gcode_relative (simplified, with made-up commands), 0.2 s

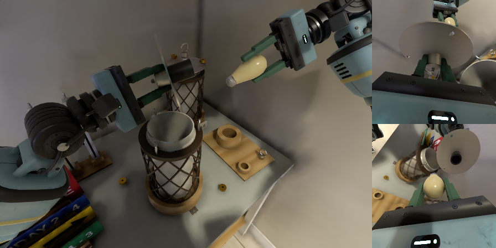R 531 -249 1183, 1 84 -54, 25 52 82, 46. L 529 -42 1179, 47 -88 10, -26 -25 -93, 33. Base. Head -12 41. Camera 180 -18 1356, 74 -16 -66, -21 -98 0

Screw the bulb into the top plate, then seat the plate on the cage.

T1 G91 G1 X1.2 Y8.5 Z14.9 A4.3 B-6.2 C3.3 S40.6
T2 G91 G1 X0.0 Y0.0 Z0.0 A0.0 B0.0 C0.0 S23.1
